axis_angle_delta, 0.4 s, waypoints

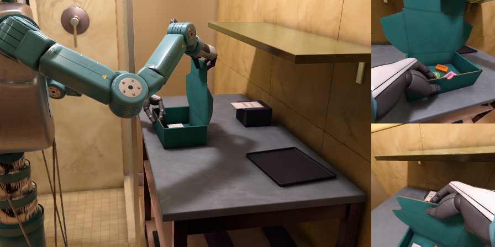R 640 -156 264, 16 69 -71, 97 -23 0, 0, tips 15 41 124, 21 54 125, 4 54 125. L 508 -63 53, -14 -69 -71, -98 20 0, 3, tips 16 -39 125, 21 -58 125, 4 -57 125. Base. Camera -25 -1290 526, 45 83 -34, 88 -47 1

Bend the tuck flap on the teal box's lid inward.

right position: -0.7 0.1 -0.1; rotation: -0.20 -0.98 0.00 4.8; thumb: 0.3 2.5 -1.1; index: -0.2 -1.5 -0.7; middle: 0.1 -1.0 -0.4
left gripper: 0.0; thumb: 0.3 -2.5 -1.2; index: -0.1 1.7 -0.7; middle: 0.0 0.9 -0.5
base: 0.0 0.0 0.0
